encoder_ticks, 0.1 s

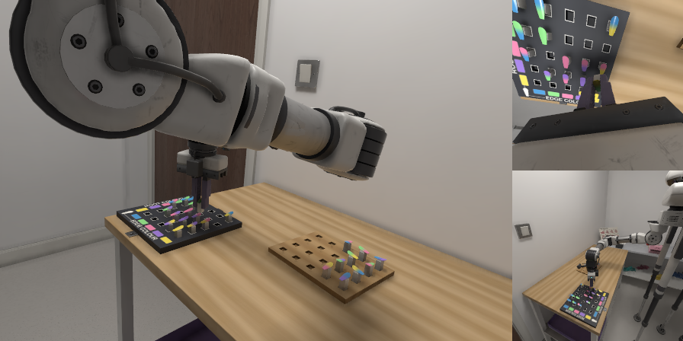R joints 6 75 -91 107 -105 94 72, 557 358 83, 0 -1 -100, 48 -88 1, 12. Torso joints 687. Base. Camera 163 -272 382, 64 72 -27, 76 -64 9
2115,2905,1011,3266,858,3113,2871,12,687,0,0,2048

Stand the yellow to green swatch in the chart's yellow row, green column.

2012,2893,1030,3226,845,3121,3062,9,687,0,0,2048
